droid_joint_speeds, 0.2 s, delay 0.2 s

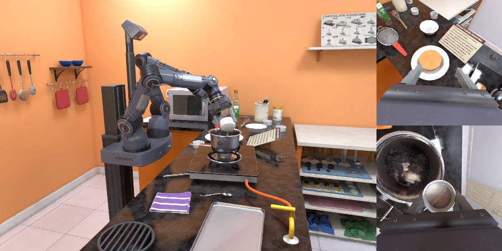R joints 7 35 42 86 -72 73 -29, 584 -165 1112, 47 -25 -85, 85 -11 51, 73. L joints -113 34 -102 123 -33 42 71, 397 228 1147, 53 47 -71, 65 -76 0, 88. Torso joints 546. Base. Camera 817 -1493 1430, -30 92 -24, 95 31 -1

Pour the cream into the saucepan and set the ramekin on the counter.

[-0.32, 0.08, -0.21, 0.16, -0.45, 0.23, 0.27, 0.39, 0.00, 0.00, 0.00, 0.00, 0.00, 0.00, 0.00, 0.20, 0.000, 0.000, 0.000, 0.00]
